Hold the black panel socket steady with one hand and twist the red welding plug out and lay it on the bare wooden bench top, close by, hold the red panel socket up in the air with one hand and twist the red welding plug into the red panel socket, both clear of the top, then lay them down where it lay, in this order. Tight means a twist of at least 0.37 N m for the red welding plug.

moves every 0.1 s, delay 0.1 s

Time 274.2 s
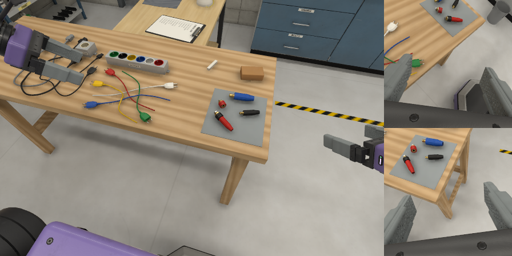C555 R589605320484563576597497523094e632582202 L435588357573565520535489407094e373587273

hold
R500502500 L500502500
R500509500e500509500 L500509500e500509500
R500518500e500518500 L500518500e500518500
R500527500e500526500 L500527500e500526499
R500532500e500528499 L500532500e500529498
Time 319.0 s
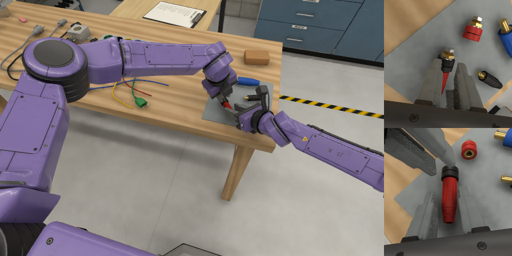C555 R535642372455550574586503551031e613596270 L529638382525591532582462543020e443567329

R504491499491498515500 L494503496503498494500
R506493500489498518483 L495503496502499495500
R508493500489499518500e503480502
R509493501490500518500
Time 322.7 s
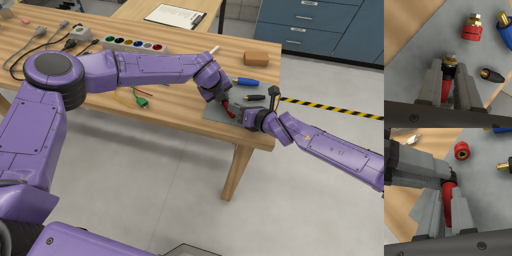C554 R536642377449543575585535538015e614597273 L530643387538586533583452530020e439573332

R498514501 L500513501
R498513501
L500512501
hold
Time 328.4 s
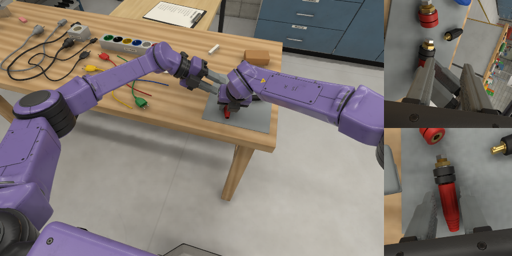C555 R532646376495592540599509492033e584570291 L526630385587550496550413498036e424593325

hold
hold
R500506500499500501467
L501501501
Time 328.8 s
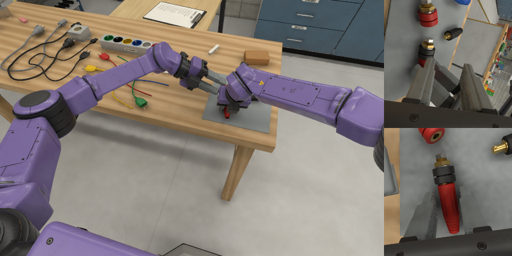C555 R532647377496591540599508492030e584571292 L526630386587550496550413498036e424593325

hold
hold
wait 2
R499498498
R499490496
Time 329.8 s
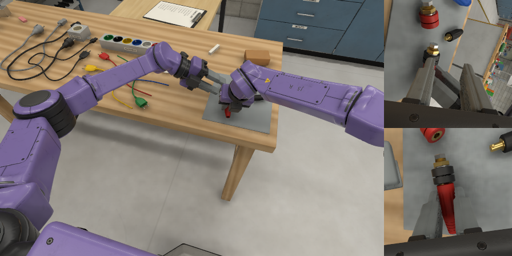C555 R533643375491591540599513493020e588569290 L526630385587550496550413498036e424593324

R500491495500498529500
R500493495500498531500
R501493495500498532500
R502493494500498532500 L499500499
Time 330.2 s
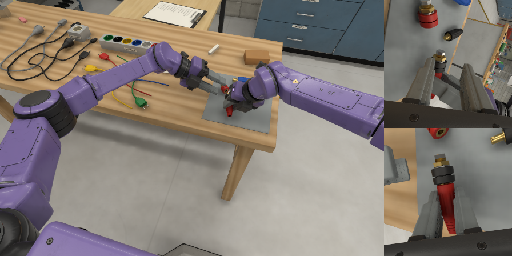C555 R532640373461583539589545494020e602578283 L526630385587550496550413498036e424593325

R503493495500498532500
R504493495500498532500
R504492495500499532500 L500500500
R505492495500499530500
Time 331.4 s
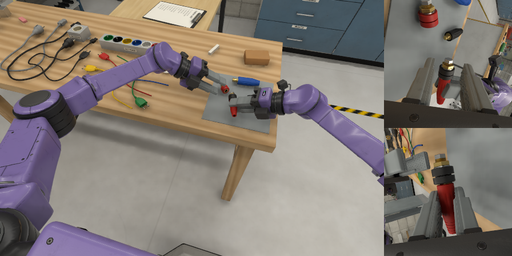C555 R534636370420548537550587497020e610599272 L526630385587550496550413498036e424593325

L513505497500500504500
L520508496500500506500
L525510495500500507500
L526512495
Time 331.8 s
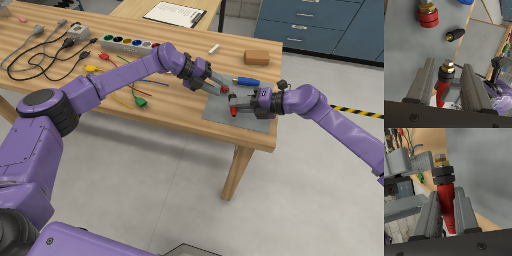C555 R534636370420548537550587497020e610599272 L529631385585553496553415498036e426592325

L525513496
L519512498
L514510499500500501500
L508506499
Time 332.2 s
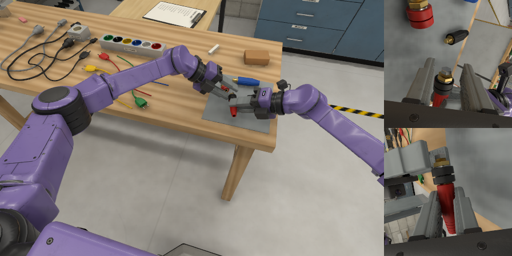C555 R534636370420548537550587497020e610599272 L537635383582557496557418498036e433593327

hold
hold
hold
L500500500500500500464
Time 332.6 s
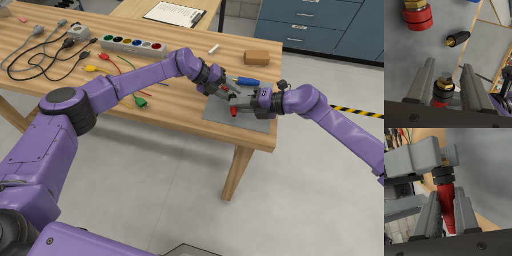C555 R534636370420548537550587497020e610599272 L539637383582557496557418498036e435593327

hold
hold
hold
hold
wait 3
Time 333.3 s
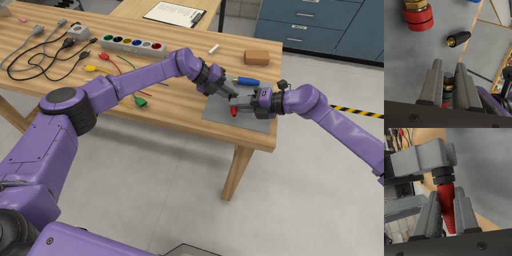C555 R534636370420548537550587497020e610599272 L539637383582557496557418498018e435593327

L500498500
L500497500
hold
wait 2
R498503499498499476500
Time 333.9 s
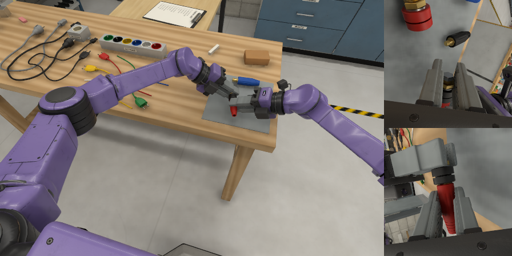C555 R534635370420547537550587497020e610599272 L539637383582557496557418497018e435593327

R499504499497499451500
R501505498496498430500
R505504499497499423500
R508501501498499432500 L502499501
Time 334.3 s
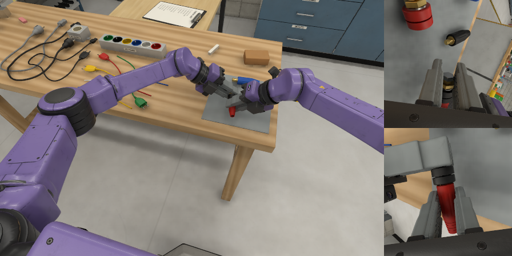C555 R533637369451580533584554495021e607583279 L538636383582557495557418497018e434593327

R509498502500500446500
R508497502500500466500
R505497501501500481500
hold
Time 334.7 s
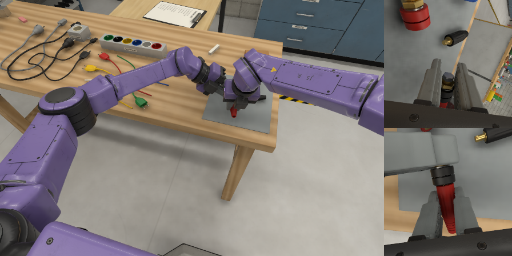C555 R536637370500595531600502495020e587563289 L539636383583556495556417498021e435593327

hold
hold
R500497501
R500497500501500501500
R499498500502500514500
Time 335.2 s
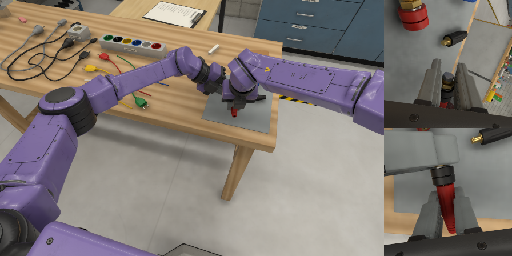C555 R536637370504595531600498495020e584561289 L539636383583556496556417498021e435593327

R498498500502500530500
R497498500503501543500
R499498500503501547519
R501498500503502535500
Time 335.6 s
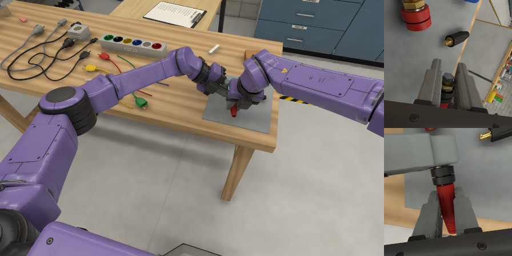C555 R535637370481593532598521496020e595567286 L539636383582557496557418498020e436593327

R502498501502502520500
hold
hold
hold
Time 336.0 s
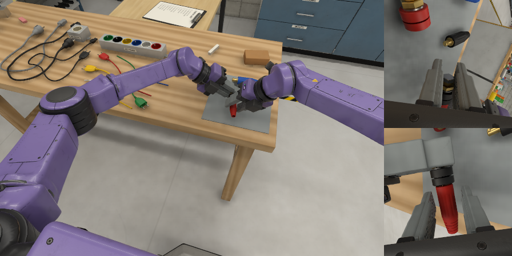C555 R535636370455582535587549496039e605577281 L539636383582557496557418498018e435593327

R501499499
R506495496
R512489491 L500498499501501499500
R522482485501500500500 L500493497508504495500
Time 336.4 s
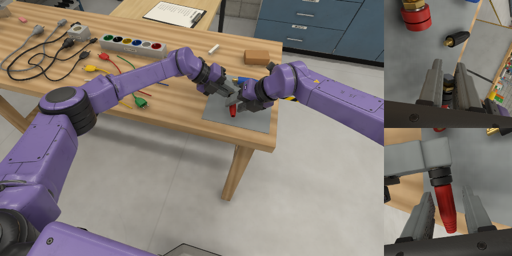C555 R535636370455582535587550495039e605577281 L539636383582557496557418498018e435593327

R528478481503498500500 L500486494516508491500
R526481485511491500500 L500481492523512487500
R517488490521484499500 L500478491527514484500
R509494496528479498500 L500479490528515483500
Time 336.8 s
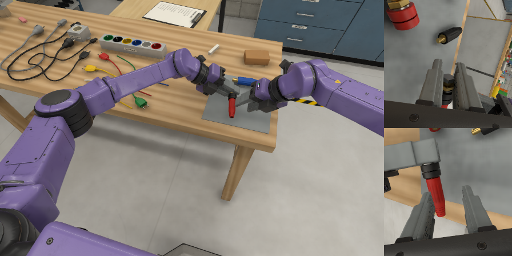C555 R543630365454581537587550499039e612574274 L539633382586551497550415483018e432595326

R505498499532477498500 L500480490529515483500
R504499500533476498500 L500482490529515483500
R503500500534475498500 L500485490529515483500
R502501500534475498500 L500488490528515483500
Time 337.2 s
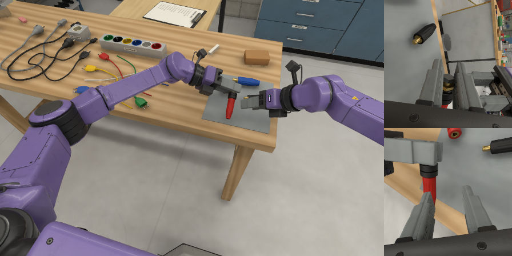C555 R545629364445568549584542535039e619580267 L539627379593536496530419450018e427600323

R500502500534476498500 L500490491528515483500
R500502500534476498500 L500491491529515483500
R498503500533477498500 L499492491529515483500
R496508503527481498500 L499493490529515483500
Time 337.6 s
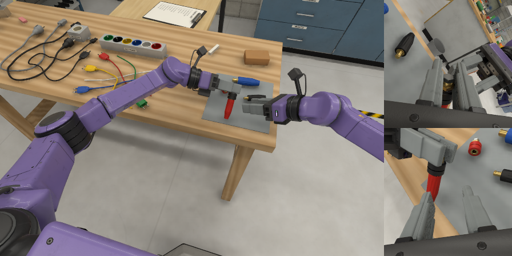C555 R545629364432550554570521568039e622591261 L539623376597521489506435424018e428607321

R493514505520486499500 L499494490529515483500
R490516508 L499496490529515483500
R489515507 L499496491529515483500
R492510506 L498497490529515483500
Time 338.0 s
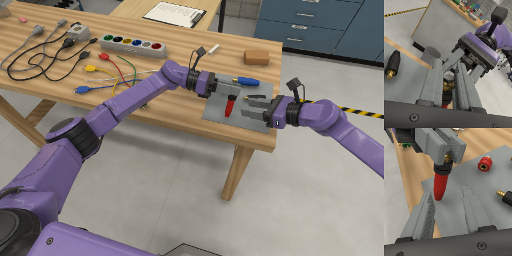C555 R543633366424538552557501582039e618603261 L539622373597507476480467408018e434611320

L498497490528514484500
R498502501 L499497492520510488500
L499498495512506493500
L500499498
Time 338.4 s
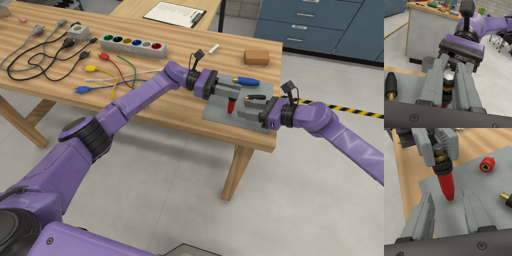C555 R542635367423537552556500583039e617604262 L538621370593500464464497407018e440610321

hold
hold
hold
L500503499
L500506499
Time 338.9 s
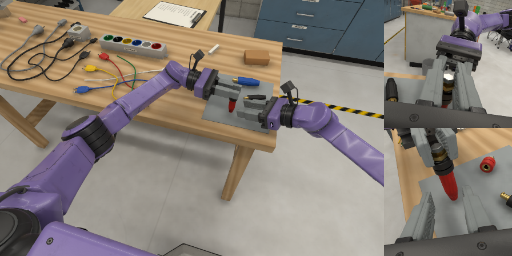C555 R541635367423538552556500583039e617604262 L538621370593500463463500407018e441610321

L500509500
L500509500
L501508501
L501508501
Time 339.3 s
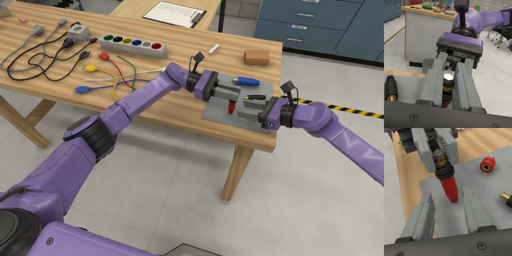C555 R541635367423538552556500583039e617604262 L538623370593500463463500407018e441611321

L502510502
L503512503
L502513503
hold
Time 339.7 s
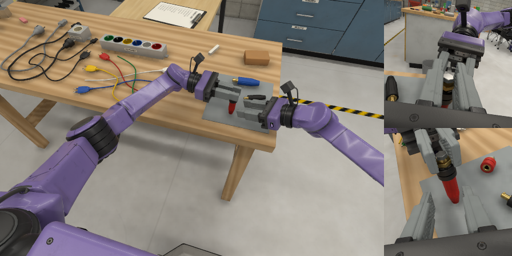C555 R542635367423538552556500583039e617604262 L539623371593498463463501407018e444611322

hold
hold
L500515503499500504500
L500517504499500506500
L501520504499500507500
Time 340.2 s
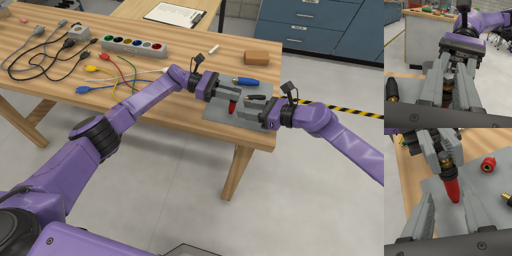C555 R542635367423537552556500583039e617604263 L539623371593497463463501407018e445610322

L500521504499500507500
L500521504
hold
hold
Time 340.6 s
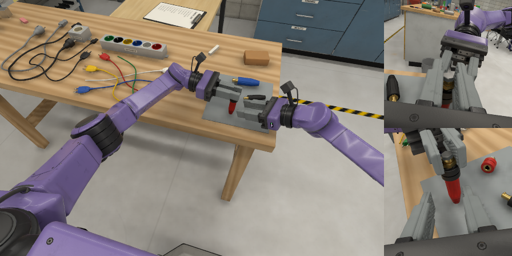C555 R542635367423537552556500583039e617604263 L540624372593500462462500407018e447609323

L499521503500499505500
hold
hold
hold
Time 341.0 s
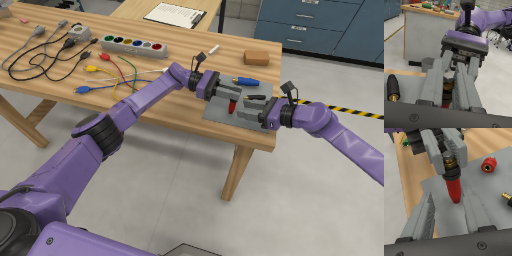C555 R542635367423537552556500583039e617604263 L540624372593500462462500407018e447609324

hold
R498506511
R493510518
R486514523
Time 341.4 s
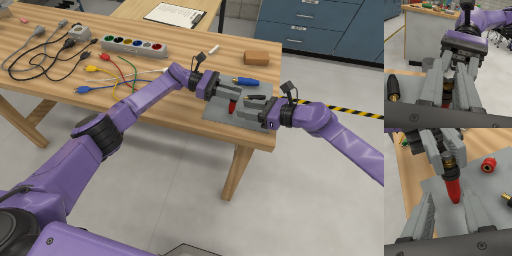C555 R541635368423537552556500583039e617604264 L540624373593500462462500407018e446609324

R481515523
R481514520
R484511515
R490508511
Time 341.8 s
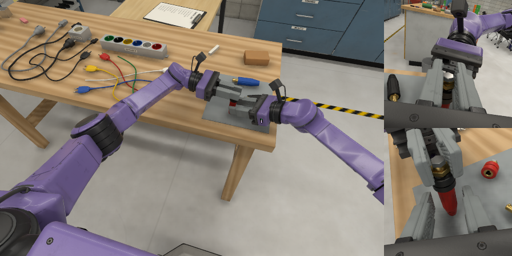C555 R535639375423537552556500583039e610607270 L540624372593500462462499407018e446609323

hold
hold
hold
hold
R501503503500500500460
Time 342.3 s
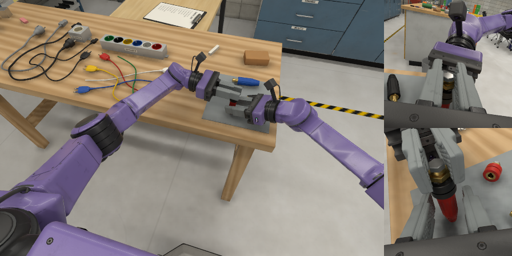C555 R534640376423537552556500583039e609607271 L540624372593500462462500407018e446609323

hold
hold
R501503503
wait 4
R501504505
R502505506
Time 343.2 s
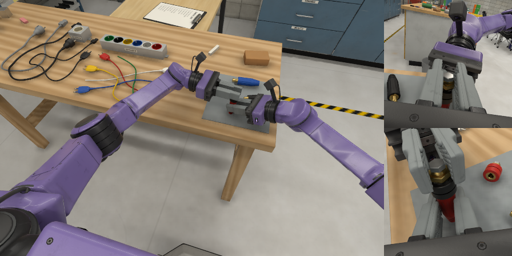C555 R534640376423537552556500583020e609607271 L540624372593500462462500407018e446609323

R502506507
R502506507499500500500
hold
hold
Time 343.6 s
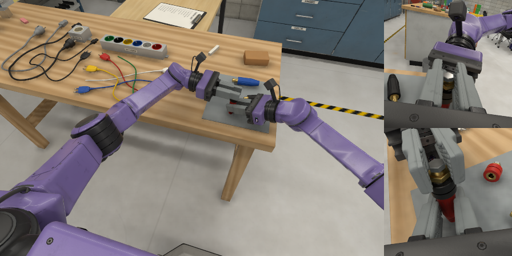C554 R534640376423537552556500583020e608607272 L540624373593500463463500407018e447609324

hold
R502507506 L500522503
R502508505 L500523503499500505500
R502509505 L500524503
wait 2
L499524503499500505500
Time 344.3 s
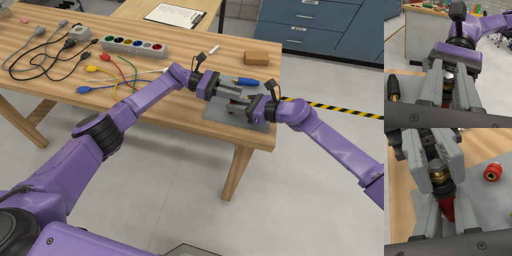C554 R534640376423537552556500583020e608608272 L540624373593501463463500407018e447609324

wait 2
L500525504499492505500
R501509504 L500525505499484505500
L501525506499477505500
L500525507498473505500
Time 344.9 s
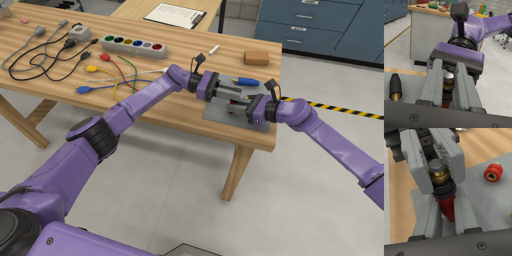C554 R534640376422537551555499583020e608608272 L540624373595501470470500405018e443611323

L500526507497472505500
L500526507497472505500
L500526507497472505500
L499526507497472505500
